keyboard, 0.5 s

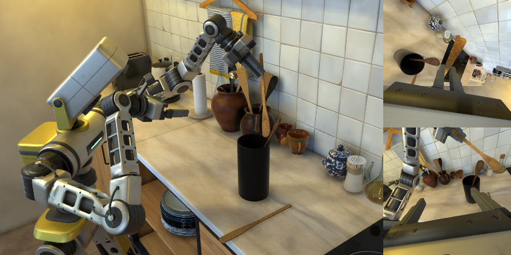R -97 456 1080, 62 37 70, 71 12 -69, 110. L 190 415 1213, 64 72 -27, 52 -66 -54, 13. Camera 863, -3 44 90, 100 7 0

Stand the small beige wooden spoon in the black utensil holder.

L> a15 r11 s24 i23 e23 l10 x13
